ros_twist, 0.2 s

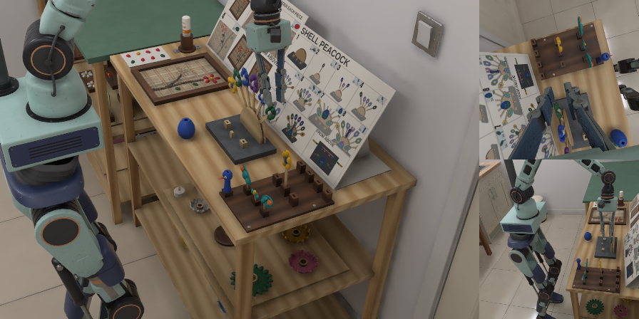R 529 -136 227, 0 -27 -96, -100 1 -1, 23. Base. Camera -171 -1305 1066, 37 70 -61, 89 -45 2

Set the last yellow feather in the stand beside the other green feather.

twist: {linear: {x: -0.047, y: -0.216, z: -0.072}, angular: {x: 0.45, y: 0.03, z: 0.00}}
gripper: {position: 0.023}
cmd_vel: {linear: {x: 0.000, y: 0.000}, angular: {z: 0.00}}
